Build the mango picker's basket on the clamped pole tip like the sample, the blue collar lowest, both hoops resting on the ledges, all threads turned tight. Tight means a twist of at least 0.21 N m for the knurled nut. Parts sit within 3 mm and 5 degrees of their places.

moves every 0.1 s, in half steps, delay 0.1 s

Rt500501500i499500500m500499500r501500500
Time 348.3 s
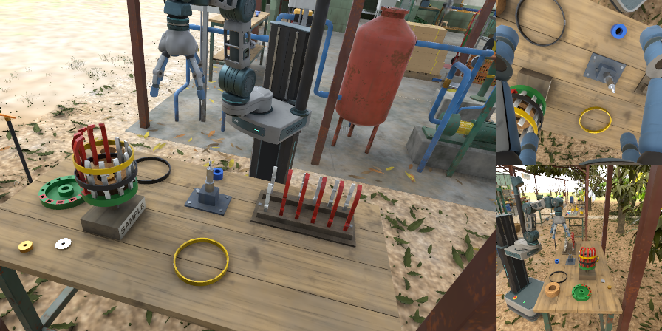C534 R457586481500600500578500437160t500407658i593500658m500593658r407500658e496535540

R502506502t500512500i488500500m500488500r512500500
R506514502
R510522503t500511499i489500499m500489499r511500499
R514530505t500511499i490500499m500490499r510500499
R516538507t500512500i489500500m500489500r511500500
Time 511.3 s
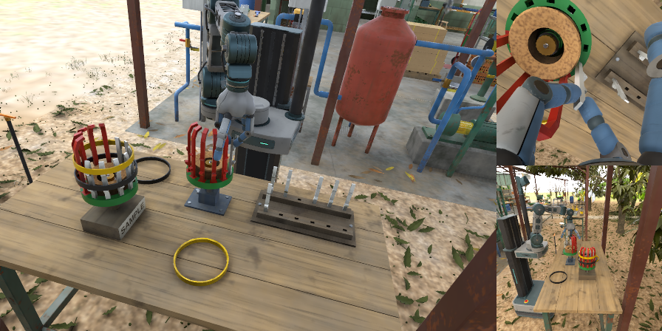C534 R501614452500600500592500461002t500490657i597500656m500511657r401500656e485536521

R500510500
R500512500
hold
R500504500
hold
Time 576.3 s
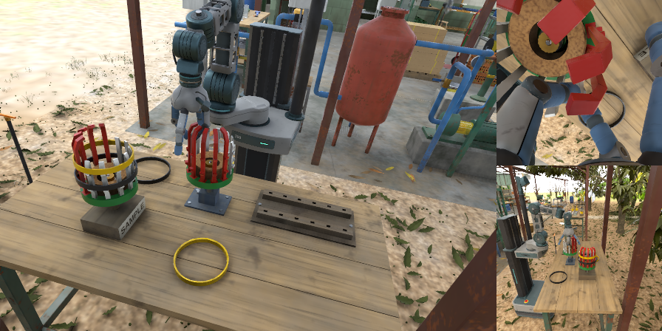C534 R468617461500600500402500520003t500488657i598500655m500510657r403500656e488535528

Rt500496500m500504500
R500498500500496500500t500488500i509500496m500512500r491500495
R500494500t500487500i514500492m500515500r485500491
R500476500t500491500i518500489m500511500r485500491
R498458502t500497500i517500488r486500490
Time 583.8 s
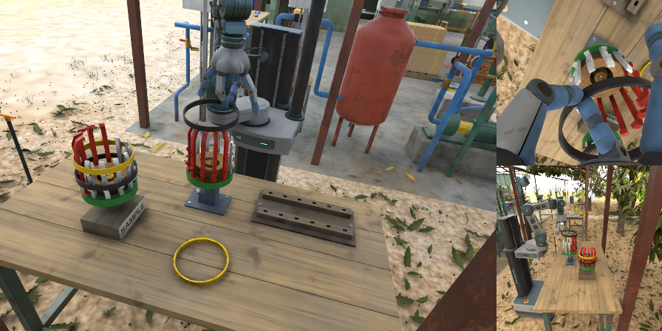C534 R495593473499600500451500413000t500493656i597500655m500509657r402500656e487537544

Rt500514491m500474481r501500500
R500500498500500500500
R496502496500498500500e522506499
R494512494500494500500e558514501
R500520494500490500500e592522499
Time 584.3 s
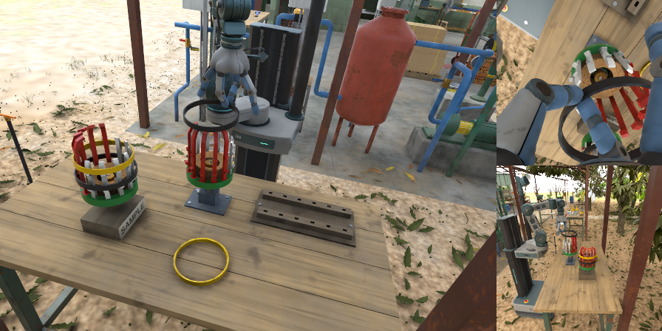C534 R494593473500600500452500412000t500492656i597500655m500509657r403500656e488537544

R502520498e616522493
R504516506498498500500e624520491
R506512508e600514490
R502512506e568510492
R498514504e540506496
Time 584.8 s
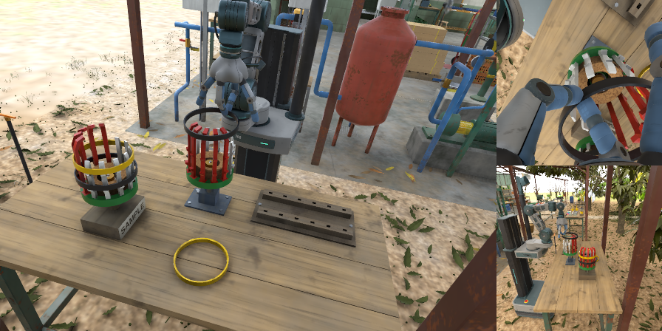C534 R494599473500600499456499410000t500492656i597500655m500509657r403500656e513542542

R500516504500500502500e524504501
R500526502496500502500
R502544502492500504500
R500554502492500504500
R500556504490500505500
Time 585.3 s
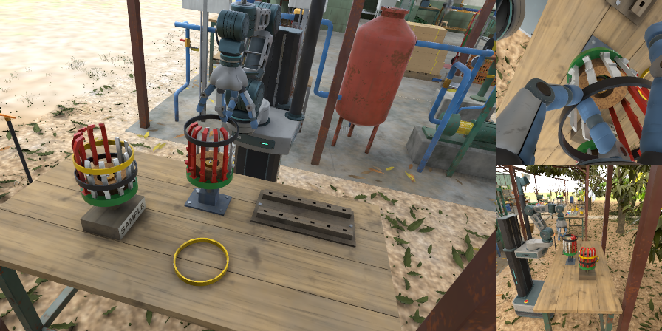C534 R494607473499600497456496410000t500492656i597500655m500509657r403500656e520544543

R500550502492500504500
R500538502494500502500
R502528500
R500522500
R500518498e533494482
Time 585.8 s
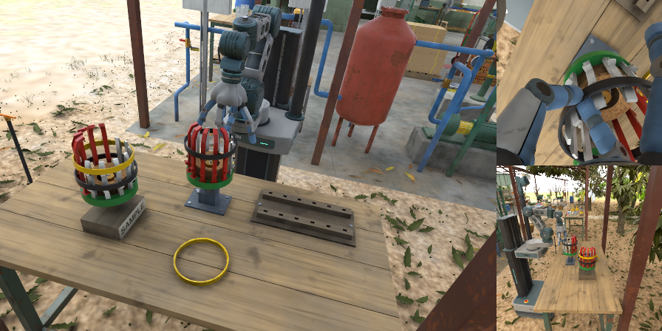C534 R494619473496600491456490411000t500492656i597500655m500509657r403500656e521546547

R500516496e580488455
R502514500e599486442
R502514504e575488452
R498514504e546488465
R498520502e532484466
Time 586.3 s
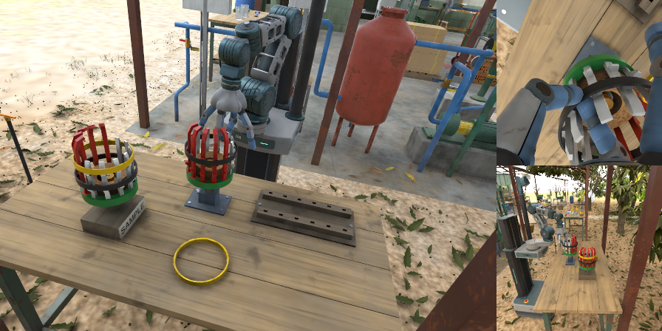C534 R495623473497600491456490411000t500492656i597500655m500509657r403500656e538543537

R500530500e530480458
R500534500e522480459
R500528502e512484469
R498516502e507490484
R500506500
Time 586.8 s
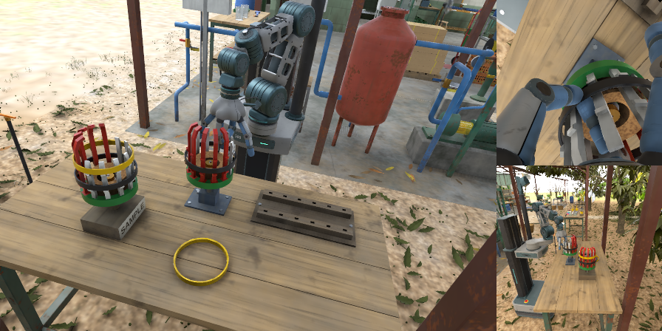C534 R494630474497600491456490411000t500492656i597500655m500509657r403500656e544539527

hold
R500500500
hold
Rt500508496m500485491
Rt500501499m500499499
Rt500498500m500502500e504496494
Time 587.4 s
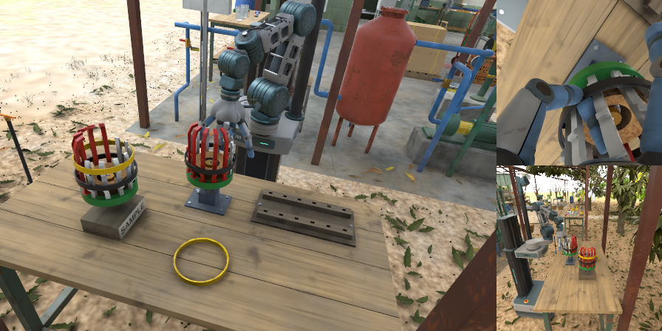C534 R494631474496600491456490411000t500492656i597500655m500509657r403500656e544538526

R500498500t500496500m500503500
R500498500t500490500i506500497m500508499r494500497
R498498500500498500500t500479500i516500491m500521499r486500492e506498494
Rt500470501i518500489m500530500r485500491e506496492
Rt500470501i514500491m500536500r486500491
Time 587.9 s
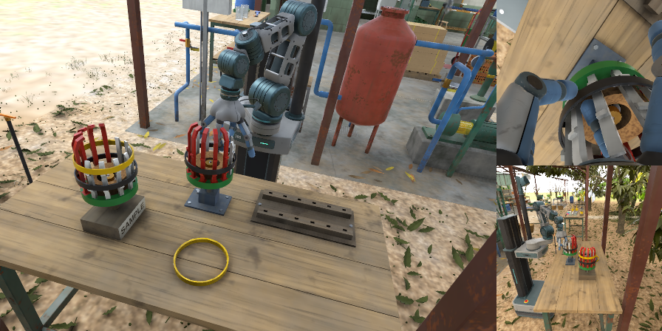C534 R494631474496600491457490410021t500480657i603500652m500520657r397500653e545538525

R500488500t500467501i510500493m500538500r489500492
R500466502t500462500i508500494m500539500r491500494e518498501
R502438500t500460500i507500494m500539500r493500495e526500504
R502410500t500471499m500529499r494500495e525504511
R498392496
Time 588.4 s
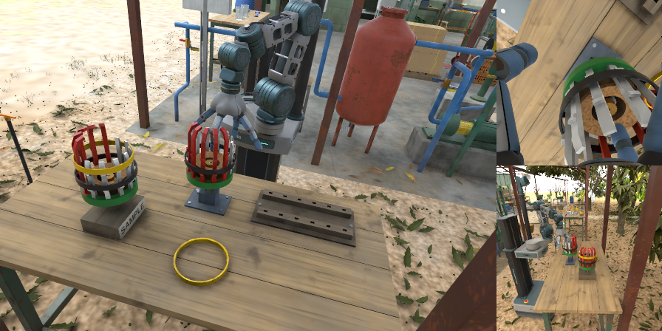C534 R494624474496599491457490410136t500422659i621500640m500577659r379500641e549537525

R497386490502502500500t500495499
R500394468502506498500m500502500
R500410436502510498500
R497432408504514496500
R499456388504516496500
